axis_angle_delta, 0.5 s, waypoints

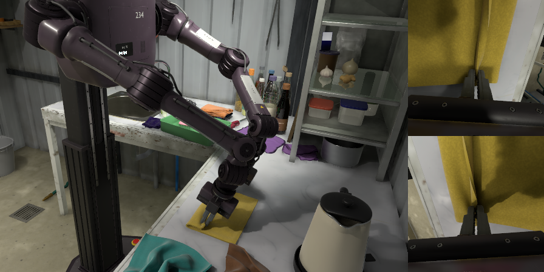R 451 -32 27, -34 -5 -94, 93 13 -34, 4. L 427 162 27, -34 -5 -94, -93 -14 34, 5. Camera 836 -714 676, -47 78 -42, 85 53 5

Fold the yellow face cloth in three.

right position: 0.0 -0.2 0.0; rotation: -0.36 0.93 -0.11 0.1; gripper: 2.0
left position: -0.1 0.1 0.0; rotation: -0.63 0.77 -0.08 0.1; gripper: 2.0
